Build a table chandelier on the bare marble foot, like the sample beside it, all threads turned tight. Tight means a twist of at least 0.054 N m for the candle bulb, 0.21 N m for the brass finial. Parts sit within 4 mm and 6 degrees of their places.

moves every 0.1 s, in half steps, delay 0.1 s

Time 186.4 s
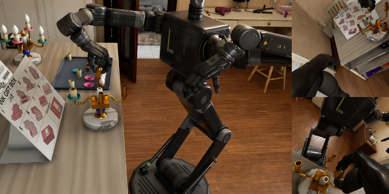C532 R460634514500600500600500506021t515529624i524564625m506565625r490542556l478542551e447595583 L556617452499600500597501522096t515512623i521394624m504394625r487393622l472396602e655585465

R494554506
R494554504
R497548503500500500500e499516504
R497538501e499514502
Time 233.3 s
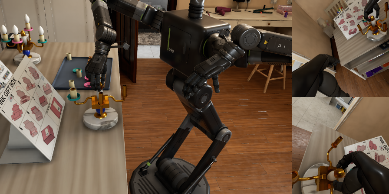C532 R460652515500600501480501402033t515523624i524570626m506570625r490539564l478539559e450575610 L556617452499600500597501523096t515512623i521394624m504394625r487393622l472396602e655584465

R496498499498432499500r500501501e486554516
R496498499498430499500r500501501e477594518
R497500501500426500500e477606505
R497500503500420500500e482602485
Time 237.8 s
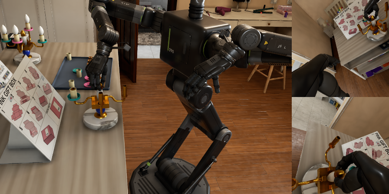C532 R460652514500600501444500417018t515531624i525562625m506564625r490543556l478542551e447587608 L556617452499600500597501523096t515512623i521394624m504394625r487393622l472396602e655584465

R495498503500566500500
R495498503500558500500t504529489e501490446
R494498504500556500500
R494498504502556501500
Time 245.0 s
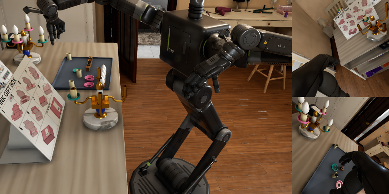C532 R393634599500600500499500600076t515501624i523592625m506593625r490540566l479540559e453576623 L555617452499600500597501522096t515512623i521394624m504394625r487393622l472396602e655585465

R534558594500518500500
R536564588501516498500
R538568582501516498500
R538576576501514498500
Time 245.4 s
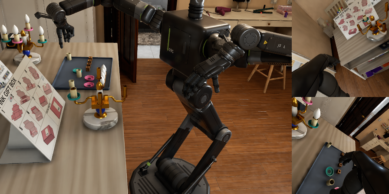C532 R400646617501600500511500599076t515501624i523592625m506593625r490540566l479540559e457583639 L555617452499600500597501522096t515512623i521394624m504394625r487393622l472396602e655585465

R536580569500512500500e525556563
R533588559500510500500e524560554
R531594552500510500500e520560542
R523596539
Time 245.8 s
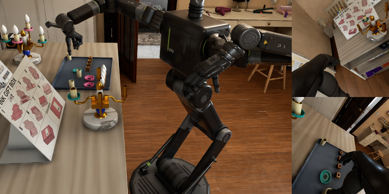C532 R407664630501600500518500598076t515501624i523592625m506593625r490540566l479540559e462594650 L556617452499600500597501522096t515512623i521394624m504394625r487393622l472396602e655584465

R516592527500504500500
R508574513e496528501
R504554506502502501500e494520498
R500528500e493512496
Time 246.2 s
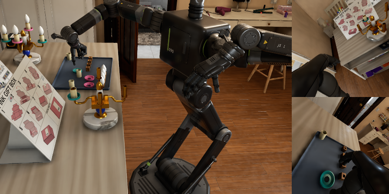C532 R410679634501600500520500598076t515501624i523592625m506593625r490540566l479540559e462600651 L555617452499600500597501523096t515512623i521394624m504394625r487393622l472396602e655585465

R499510497500500500500e497504497
hold
hold
hold
hold
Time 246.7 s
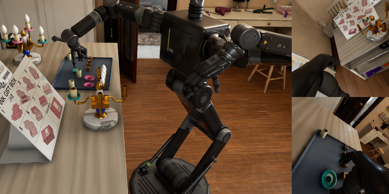C532 R410681634501600500520500598076t515501624i523592625m506593625r490540566l479540559e461601651 L555617452499600500597501522096t515512623i521394624m504394625r487393622l472396602e655585465

hold
R499498496
hold
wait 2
R491514495
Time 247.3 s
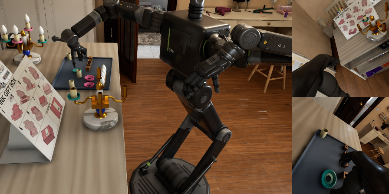C532 R410681634501600500520500598076t515501624i523592625m506593625r490540566l479540559e461601650 L555617452499600500597501522096t515512623i521394624m504394625r487393622l472396602e655585465

R486532491500498500500
R488546492
R493550496e494522487
R498542499499500502500
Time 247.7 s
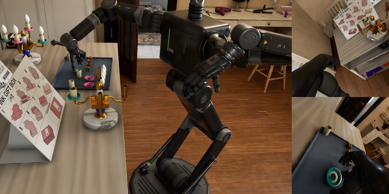C532 R408689633501600500519500598076t515501624i523592625m506593625r490540566l479540559e459603647 L555617452499600500597501522096t515512623i521394624m504394625r487393622l472396602e655585465

R500532500
R500516500
R499504497
hold
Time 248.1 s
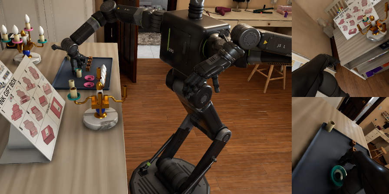C532 R408693633500600500519500598076t515501624i523592625m506593625r490540566l479540559e458606646 L555617452499600500597501522096t515512623i521394624m504394625r487393622l472396602e655585465

hold
Rt500508500i500493500m500494500
Rt500514500i500487500m500488500
Rt500514500i500487500m500488500
Rt500506500i500493500m500488500
Rt500503500i500495500m500495500
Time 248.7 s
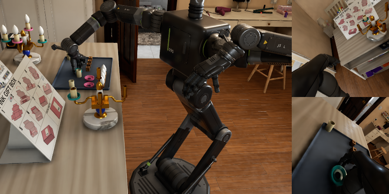C532 R408693633500600500519500598052t515514624i523580625m506581625r490540566l479540559e458606646 L555617452499600500597501523096t515512623i521394624m504394625r487393622l472396602e655585465

Rt500501500i500499500m500501500
Rt501507500i500499500m500501500r500500499l500500499
Rt501511499i500497500m500497499r500500497l500500497
R498490499t501511499i500495500m500495499
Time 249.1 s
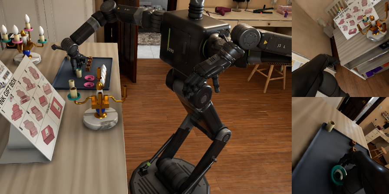C532 R408693633500600500519500598051t515514624i524579625m506581625r490540566l479540559e458605646 L555617452499600500597501523096t515512623i521394624m504394625r487393622l472396602e655585465

R498474499t500511499i499493500m500493499r500500497
R499448497i499492499m500493499r500500497l501501498
R499424497m500493499l501501498
R497404491500498500500t501512499r500500497l501501498
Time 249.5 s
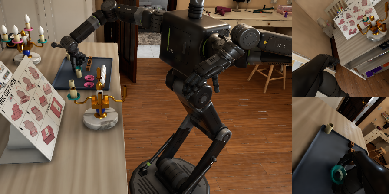C532 R408686633500600500520500598049t515515624i524578625m506579625r490540562l479540555e460603649 L555617452500600500597501523096t515512623i521394624m504394625r487393622l472396602e655585465

R494394481501496498500i500494499r500500497l500500498
R487390464501492498500
R479396449503488499500m500495499r500501497l500500498e488466479
R474404432502484501500
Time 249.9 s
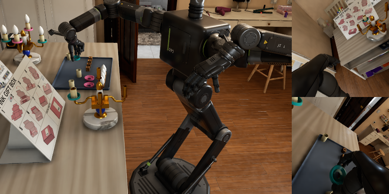C532 R406665629500600500516500599049t515514624i524578625m506579625r490540559l479541553e461598649 L556617453499600500597501522096t515512623i521394624m504394625r487393622l472396602e655585465

R473412422502482501500
R473420415500480500500r499501499l500501499
R473426409500476500500
R473434403500474500500e471462434
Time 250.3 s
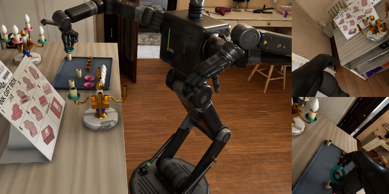C532 R401648613500600500503500600049t515514624i524578625m506579625r490541557l478541551e455592640 L555617452500600500597501522096t515512623i521394624m504394625r487393622l472396602e655585465

R476440399501474498500r500502499e476450427
R477442398500472500500e479450424
R482444395500470500500
R487450393500468500500e488462427
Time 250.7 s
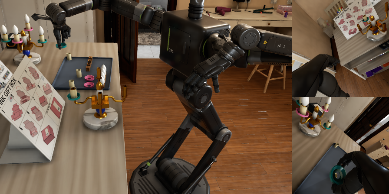C532 R396636593500600501484499599049t515514624i524578625m506579625r490543556l478542551e451583625 L555617452500600500597501523096t515512623i521394624m504394625r487393622l472396602e655585465

R494454391500466500500e494456424
R500456391499464502500e498460430
R507460391501462503500e501470435
R517464392500460500500e501478441
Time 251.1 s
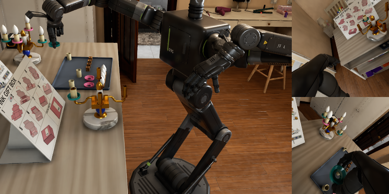C532 R396627572500600501461499592049t515514624i524578625m506579625r490543556l478542551e450575611 L555617452500600500597501522096t515512623i521394624m504394625r487393622l472396602e655585465

R524468396500460500500e503480446
R535474402500460500500e504482455
R543478407500460500500e507480460
R554480415500458500500
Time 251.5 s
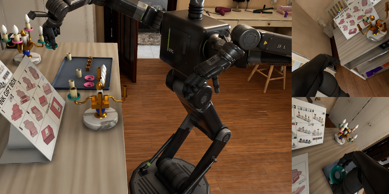C532 R401622551499600502437498578049t515514624i524578625m506579625r490543556l478542551e451571601 L555617452500600500597501522096t515512623i521394624m504394625r487393622l472396602e655584465

R562484420499458502500
R573488427500458500500
R581492434500460500500e509482484
R589496441500460500500e511480487
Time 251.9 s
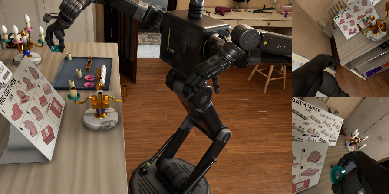C532 R414619535498600502418497557049t515514624i524578625m506579625r490543556l478542551e453568597 L556617452500600500597501522096t515512623i521394624m504394625r487393622l472396602e655584465

R598498446498460499500e510482489
R604502454498462499500e508486488
R607506462500462500500e508488484
R609510471500464500500e508488484
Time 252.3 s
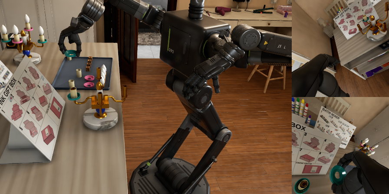C532 R435619524497600501405497532049t515514624i524578625m506579625r490543556l478542551e455565594 L556617452499600500597501523096t515512623i521394624m504394625r487393622l472396602e655585465

R611514476501466498500e509488480
R614518481501468498500e508490475
R613522485501468498500e510490470
R613528491500470500500
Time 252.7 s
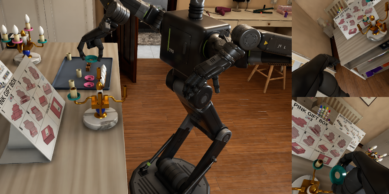C532 R457622519496600501401496509049t515514624i524578625m506579625r490543556l478542551e456563589 L556617452499600500597501523096t515512623i521394624m504394625r487393622l472396602e655585465

R609534494500472500500
R602542496499474497500
R593550499499478497500
R571552500501484498500
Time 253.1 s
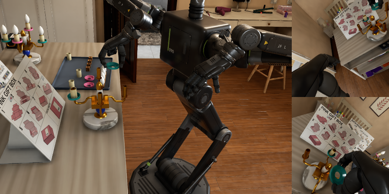C532 R479629518496600500401496490049t515514624i524578625m506579625r490543556l478542551e459563579 L556617452499600500597501523096t515512623i521394624m504394625r487393622l472396602e655585465

R544550502501490498500
R518536502501494498500
R503518503
R497504501500500500500
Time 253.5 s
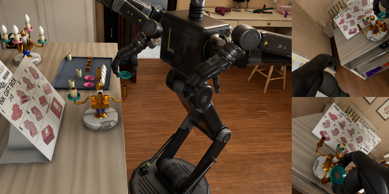C532 R488638518497600500401497483049t515514624i524578625m506579625r490543556l478542551e459566573 L556617452499600500597501523096t515512623i521394624m504394625r487393622l472396602e655585465

hold
hold
hold
hold
R495500503
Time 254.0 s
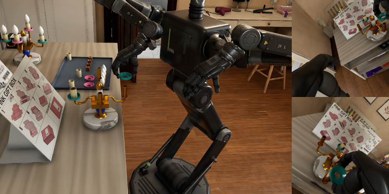C532 R488638518496600500401496484049t515514624i524578625m506579625r490543556l478542551e459566573 L556617452499600500597501522096t515512623i521394624m504394625r487393622l472396602e655585465

R494500504
Re504494501
hold
hold
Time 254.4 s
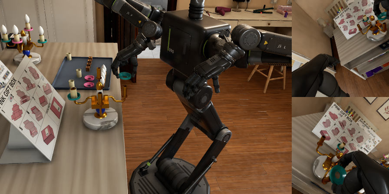C532 R487638518496600500401496484049t515514624i524578625m506579625r490543556l478542551e460565573 L556617452499600500597501523096t515512623i521394624m504394625r487393622l472396602e655585465

hold
R499512502501500498500
R499528502
R499540502501500496500
R500542500501500496500
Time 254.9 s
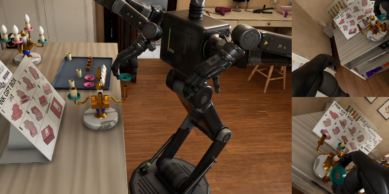C532 R488642518497600500401497484049t515514624i524578625m506579625r490543556l478542551e459568572 L556617452499600500597501523096t515512623i521394624m504394625r487393622l472396602e655585465

R500534500
R497524501
R497512501
hold
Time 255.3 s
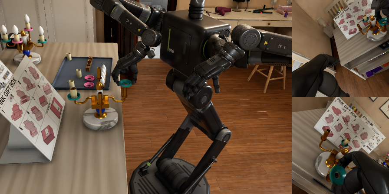C532 R488648518499600501401499484049t515514624i524578625m506579625r490543556l478542551e458571570 L556617452499600500597501522096t515512623i521394624m504394625r487393622l472396602e655585465

Rt502513498i498494499
hold
hold
R497500503
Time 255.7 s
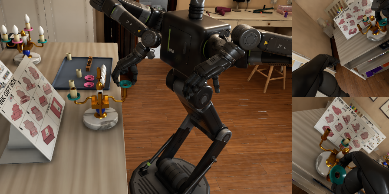C532 R488649518499600501401499484049t516515624i523578625m506579625r490543556l478542551e458571570 L556617452499600500597501522096t515512623i521394624m504394625r487393622l472396602e655585465

R495500503
R495504503
R495506503t500512499m501495500
R497510503
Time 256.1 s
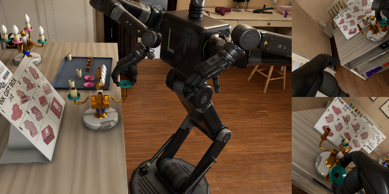C532 R487649518499600501401499484049t516515624i523578625m506579625r490543556l478542551e458572570 L556617452499600500597501522096t515512623i521394624m504394625r487393622l472396602e655585465

R497510501
R498510499
R498510499
R497508501t499512498m500495499
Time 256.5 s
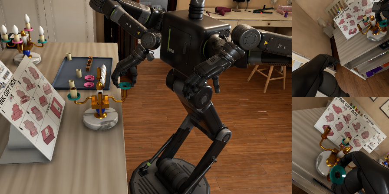C532 R487651518499600501401499484049t516515624i523578625m507579626r490543556l478542551e457573569 L556617452499600500597501522096t515512623i521394624m504394625r487393622l472396602e655585465

hold
hold
hold
R497504501505500504500
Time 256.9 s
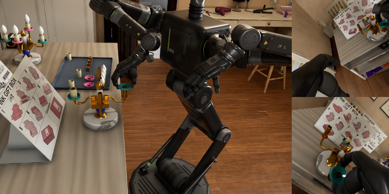C532 R487652519499600501401499484049t514515624i523578625m506579626r490543556l478542551e457574569 L556617452499600500597501523096t515512623i521394624m504394625r487393622l472396602e655585465

R498510499507500504500
R498518499507500504500
R498526499505500504500
R497532501e505514478
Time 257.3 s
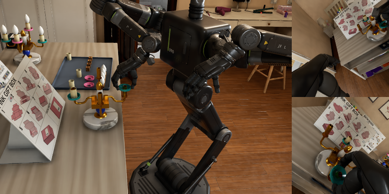C532 R487655518496600505401497484049t514515624i523578625m506579626r490543556l478542551e459575565 L556617452499600500597501522096t515512623i521394624m504394625r487393622l472396602e655585465

R497534501e501516484
R497528501e503514486
R497522501
hold
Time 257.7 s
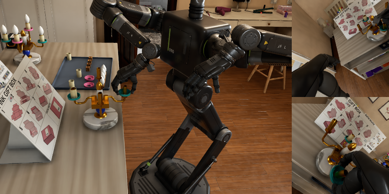C532 R487661518495600506401496483049t514515624i523578625m506579626r490543556l478542551e459578562 L556617452499600500597501523096t515512623i521394624m504394625r487393622l472396602e655584465

R497504501
hold
hold
Rt501506499i500497500m500497499
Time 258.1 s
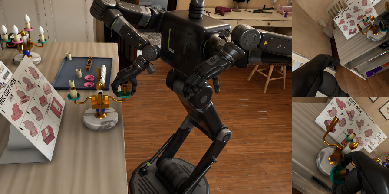C532 R487662518495600505401496484050t514514624i523578625m506579626r490543556l478542551e459579562 L556617452499600500597501522096t515512623i521394624m504394625r487393622l472396602e655584465

Rt500499500i500500501m500499500
Ri500501500m500501500
Rt500499500i500502500m500502500
Rt500498500i500502499m500503500
Rt500497500i500503500m500503500
Rt500492500i500508500m500508500r500499504l500498502
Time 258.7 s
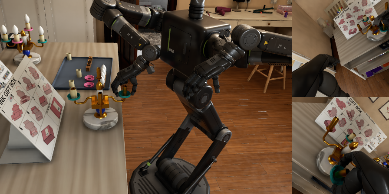C532 R487662518495600506401496484056t514511624i523581625m506582626r490543556l478542551e459579562 L556617452499600500597501523096t515512623i521394624m504394625r487393622l472396602e655584465

Rt500490500i500511500m500510499l501497503
Rt501492500r500498507l500498505
Rr500500504
Rm500501500r500501503l500500502
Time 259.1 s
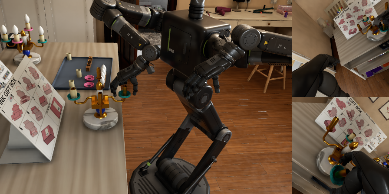C532 R487662518495600506401496484075t515502624i523592625m506592625r490541562l478539556e459579562 L556617452499600500597501523096t515512623i521394624m504394625r487393622l472396602e655584465

Rr500500502l501500502
hold
hold
R497492501r500499501l500500502
R497480501
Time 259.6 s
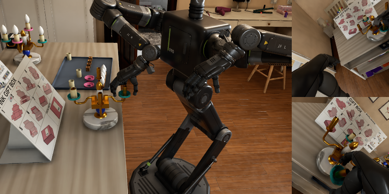C532 R487662518495600506401496484076t515501624i523592625m506592625r490541565l479539558e459578562 L556617452499600500597501522096t515512623i521394624m504394625r487393622l472396602e655584465

R497462501r500499501
R497446501r500500501
R484432503501502498500r500500501
R462420506501506498500
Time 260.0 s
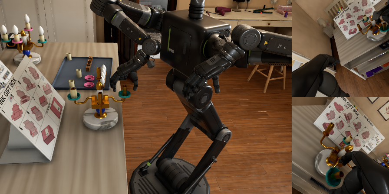C532 R486652519495600506401496484076t515501624i523592625m506592625r490540566l479539559e459573567 L556617452499600500597501523096t515512623i521394624m504394625r487393622l472396602e655584465

R432424513499510497500
R406438522498512499500e480472592
R393456532498514499500e481484597
R388468539498516499500
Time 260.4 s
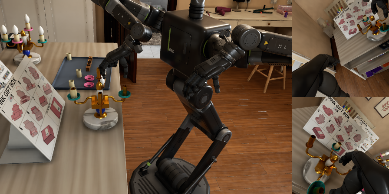C532 R470639522497600505400497492076t515501624i523592625m506592625r490540566l479539559e455567584 L556617452499600500597501522096t515512623i521394624m504394625r487393622l472396602e655585465

R389476548498518499500
R397484556498518499500
R401490568498518499500e492514594
R410498580498520499500e498514596
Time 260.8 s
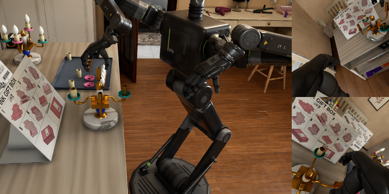C532 R450636533499600504400498504076t515501624i523592625m506592625r490540566l479539559e452570604 L556617452499600500597501522096t515512623i521394624m504394625r487393622l472396602e655585465

R421504592498520499500
R433514600498520499500
R446522606498520499500
R460530609498520499500e519538601
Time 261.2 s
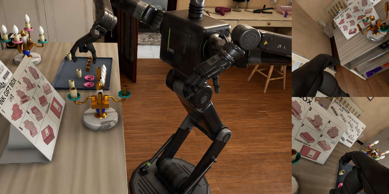C532 R436638552500600502402499518076t515501624i523592625m506592625r490540566l479539559e453575624 L556617452499600500597501522096t515512623i521394624m504394625r487393622l472396602e655585465

R472540611498518499500e526542599
R484546606498516499500e531548597
R491558602500514500500e534558594
R498568596500514500500e537562584
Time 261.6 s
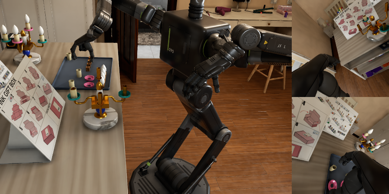C532 R432647574501600501404500529076t515501624i523592625m506592625r490540566l479539559e459585644 L556617452499600500597501522096t515512623i521394624m504394625r487393622l472396602e655585465

R501580585500512500500e537566571
R504592571500510500500e532568555
R505600550500506500500e522560537
R501602530500504500500e506544515
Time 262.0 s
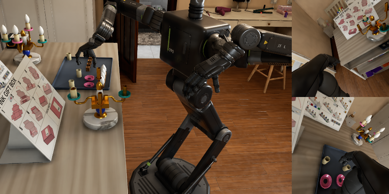C532 R433665588501600500406500535076t515501624i523592625m506592625r490540566l479539559e466598655 L556617452499600500597501523096t515512623i521394624m504394625r487393622l472396602e655585465

R499594515e496530494
R499572504e489520488 Le501506498
R501544498
R501520498
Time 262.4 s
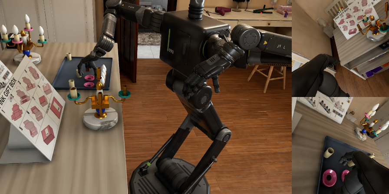C532 R433680590501600501407500536076t515501624i523592625m506592625r490540566l479539559e464603654 L555617452499600500597501523096t515512623i521394624m504394625r487393622l472396602e655585465

hold
hold
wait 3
R497500497
hold
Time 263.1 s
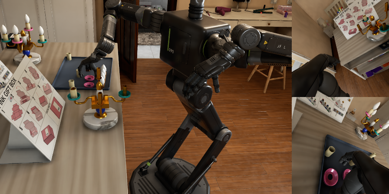C532 R433681590501600500407500536076t515501624i523592625m506592625r490540566l479539559e464603654 L556617452499600500597501523096t515512623i521394624m504394625r487393622l472396602e655585465

hold
R499498497
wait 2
R496518499
R494534500499500502500
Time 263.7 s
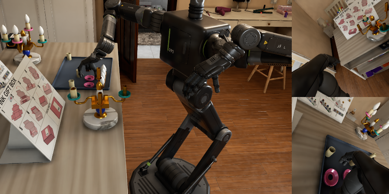C532 R433681590500600500407500536076t515501624i523592625m506592625r490540566l479539559e463603653 L556617452499600500597501522096t515512623i521394624m504394625r487393622l472396602e655585465

R496548501
R496550499e492522491
R498544499
R498532499
